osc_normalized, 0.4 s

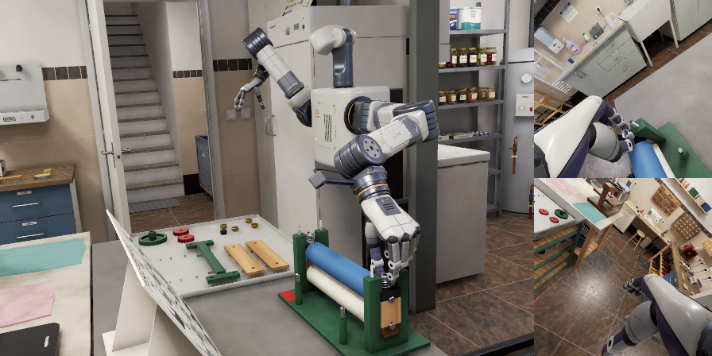R 193 -596 379, 0 0 -100, 100 0 0, 96, tips 15 -12 123, 21 106 124, 4 106 125, -13 107 122, -28 104 102. L 453 827 151, 1 0 -100, 4 -100 0, 7, tips 17 -30 124, 16 -59 126, 7 -45 63, -10 -43 55, -22 -42 51. Base. Camera 914 1488 501, -34 -92 -20, -93 36 -6

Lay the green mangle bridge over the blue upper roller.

[0.000, 0.000, 0.000, 0.000, 0.000, 0.000, -1.00, 0.000, 0.000, 0.000, 0.000, 0.000, 0.000, 0.000, 0.000, 0.000, 0.000, 0.000, 0.000, 0.000, 0.000, 0.000, 0.000, 0.000, 0.000, 0.000, 0.000, 0.000, 0.67, -0.007, 0.018, 0.001, -0.004, -0.049, -0.002, -0.003, 0.008, 0.043, 0.001, 0.018, 0.031, 0.000, 0.010, 0.033, 0.000, 0.000, 0.000]
